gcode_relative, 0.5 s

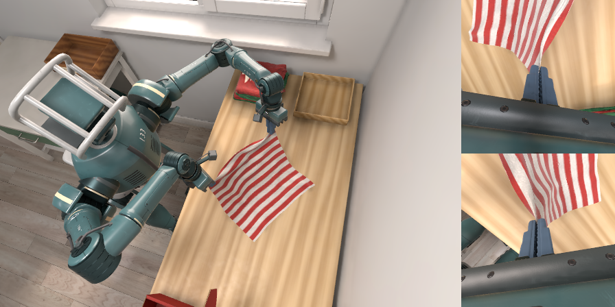R 356 37 182, 23 14 -96, 90 -40 15, 2. L 471 310 172, 7 -22 -97, -92 37 -15, 2. Base. Camera 661 -157 1045, -30 33 -89, 90 42 -14

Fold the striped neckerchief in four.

T1 G91 G1 X-22.9 Y29.2 Z72.3 A-2.5 B-2.1 C-1.9 S0.7
T2 G91 G1 X-15.3 Y23.1 Z70.3 A0.6 B-4.3 C-1.5 S0.0
